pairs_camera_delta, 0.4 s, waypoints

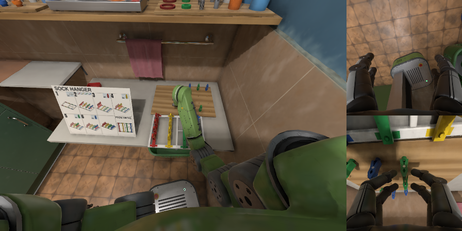R 53 -82 793, 5 7 100, -100 -7 5, 28, tips 18 -22 146, 18 22 147, -18 22 146, -18 -22 147. L -441 545 573, 0 58 82, 23 -79 56, 126, tips 18 74 147, 18 -74 147, -18 -74 147, -18 74 147. Base. Head -12 54. Camera 1467, 0 -58 -81

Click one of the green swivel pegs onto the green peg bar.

R: position x=+0 y=+0 z=-1 rotation rx=+0.2 ry=-0.2 rz=-0.3 grip=-28 thumb thumb_x=+0 thumb_y=+21 thumb_z=-7 index index_x=+0 index_y=-29 index_z=-11 middle middle_x=+0 middle_y=-29 middle_z=-11 ring ring_x=+0 ring_y=+29 ring_z=-11 | L: position x=+0 y=+1 z=+0 rotation rx=+0.1 ry=+0.0 rz=+0.0 | base forward=+0 left=+0 turn_left=+0.0
